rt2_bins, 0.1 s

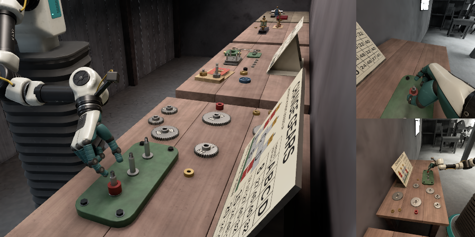R 444 -635 964, 53 -17 -83, -31 -95 0, 28, tips 16 17 125, 15 76 125, 7 43 74, -10 42 63, -22 40 57. Base. Camera 659 -1182 1354, -8 90 -44, 100 8 -3

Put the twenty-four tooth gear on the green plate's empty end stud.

0 128 129 128 128 128 128 183 128 128 128 128 128 128 128 128 128 128 128 128 128 128 129 128 128 128
